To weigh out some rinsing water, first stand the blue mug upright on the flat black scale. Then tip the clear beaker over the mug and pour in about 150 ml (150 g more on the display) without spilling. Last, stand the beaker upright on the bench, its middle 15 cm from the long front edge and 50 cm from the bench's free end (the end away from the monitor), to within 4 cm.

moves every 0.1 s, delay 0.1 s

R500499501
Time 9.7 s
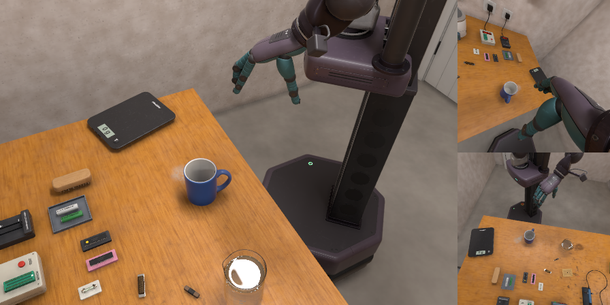C546 R517619408500600500405500532096t515488623i521606624m504606625r487607622l472604602e571527476

R497503501
R491509501
R482518500
R472528499
R463536499
R456543499
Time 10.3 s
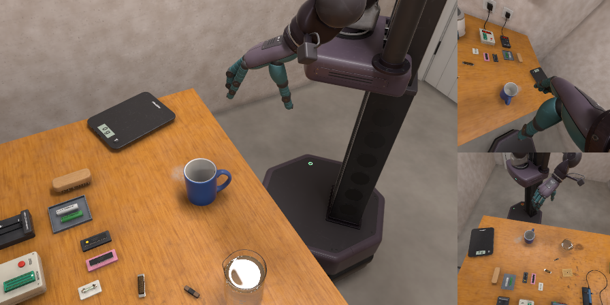C546 R511624407500600500405500532096t515488623i521606624m504606625r487607622l472604602e568529471

R453547499
R452550498
R453552498
R455554499
R461554499
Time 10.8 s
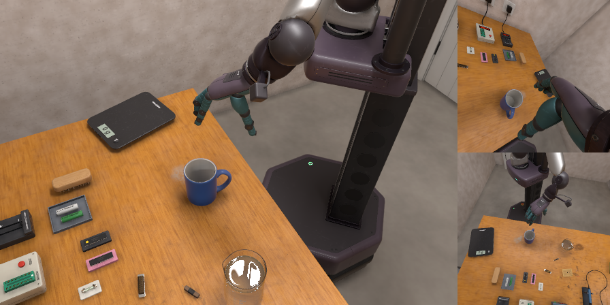C546 R493643406500600500405500532096t515488623i521606624m504606625r487607622l472604602e557539458

R468553500
R478547500
R486538501
R494525501
R498513500
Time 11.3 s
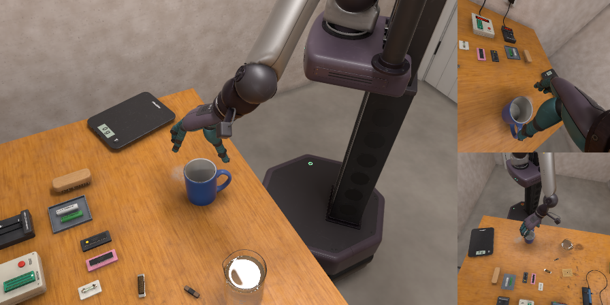C546 R482662406500600500405500532096t515488623i521606624m504606625r487607622l472604602e550549449

R500505500
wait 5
R501499502
hold
R501498502
hold
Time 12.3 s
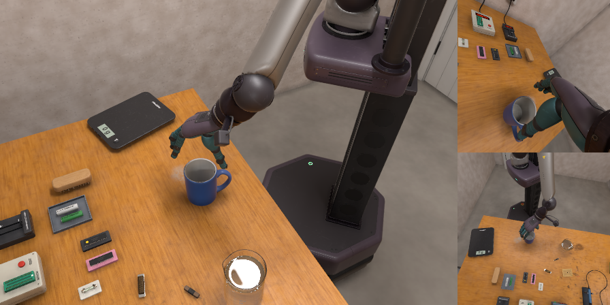C546 R482664406500600500405500532096t515488623i521606624m504606625r487607622l472604602e550550448

hold
hold
R501500500
R501506500
R500513500
R500522500
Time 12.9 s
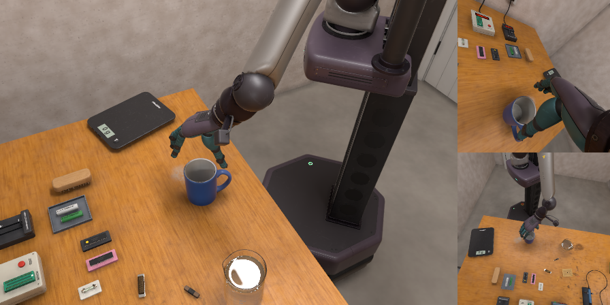C546 R482665406500600500405500532096t515488623i521606624m504606625r487607622l472604602e549550447

R499529500
R500534500
R500535500
R501531501
R501524501
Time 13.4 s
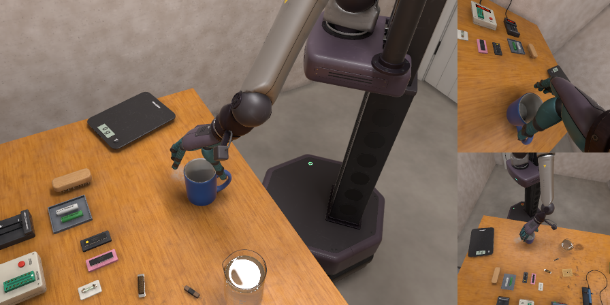C546 R482676406500600500405500532096t515488623i521606624m504606625r487607622l472604602e548558441

R501515501
hold
hold
hold
hold
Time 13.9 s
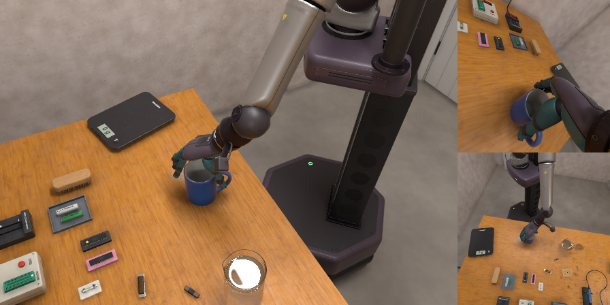C546 R482682406500600500405500532096t515488623i521605624m504606625r487606622l472604602e547560439

Rt500505501i500495501m500495500r500495500l500497502
hold
Rt500505501i500493501m500495500r500495500l500497502
Rt500506500i500495500m500495500r500495500l500496502
Rt500506500i500495500m500495500r500495500
Rt500505500i500496500m500495500r500495500l500497501
Rt500505500i500495500m500495500r500495500
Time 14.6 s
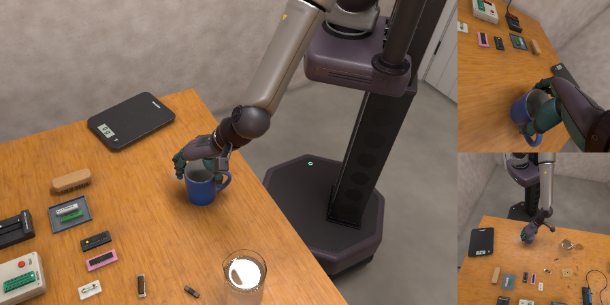C546 R482682406500600500405500532081t515499624i521594626m504596625r488596622l472597606e547560439

Rt500506500i500495500m500495500r500495500
Rt500506500i500496500m500495500r500495500l501491504
Rt500505500i500495500m500501500r500495500l501485504
Rt500501500m500501500r500495500l501488503
Rt500507500i500498500m500498500l500499500
Rt500519500i500492501m500494500r500498500
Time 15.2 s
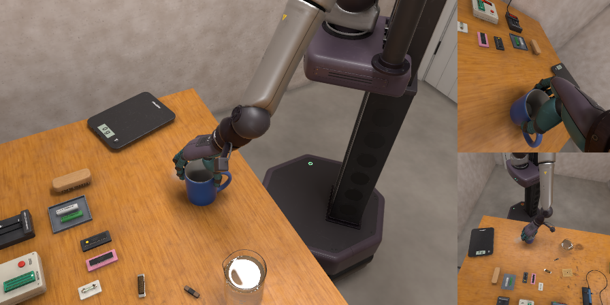C546 R482682406500600500405500532072t515504624i521589625m504593625r488589622l473586609e547560439

Rt501530497i500487500m500491499r500497500
R501495501t501531497i499485500r500496500
R501489501t501530496i499484499m500490499
R500477502
R498464504500499500500
R494458510t500529496r501495500
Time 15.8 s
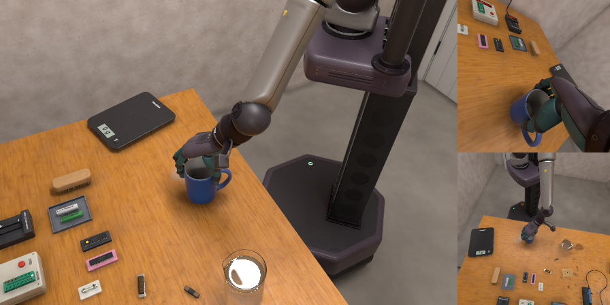C546 R481677406500600500405500532068t516507625i521588625m503593625r487590622l472588609e548557442

R487460520500498500500
R478470533500497500500
R469481546500496500500e486483527
R463491555500495500500e481487527
R460496560500495500500
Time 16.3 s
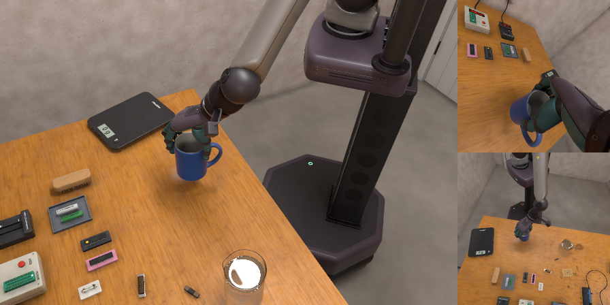C546 R473666418500600500404500528068t516507625i521588625m504593625r487590622l472588609e546548452

R459498562500495500500
R458498563500494500500t498529496m501490500
R458498564500494500500
R458498564500494500500
R458498564500494501500
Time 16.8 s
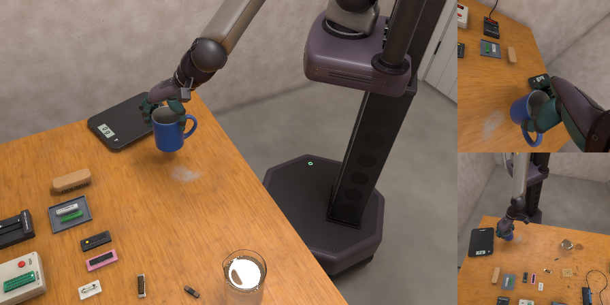C546 R457666442501600500402501520068t515507625i521588625m504593625r487590622l472588609e537546462

R457497564500495501500
R458498563500495501500
R459498561500495500500
R464503555500496500500
R470511546500497500500
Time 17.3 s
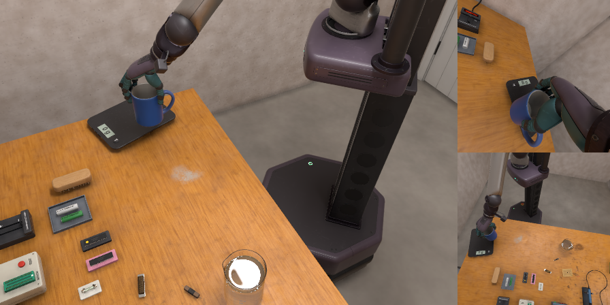C546 R440666466500600500401500513068t515507625i521588625m504593625r487590622l472588609e525548477

R479518534
R487523520500499501500
R494519511
R498512504
hold
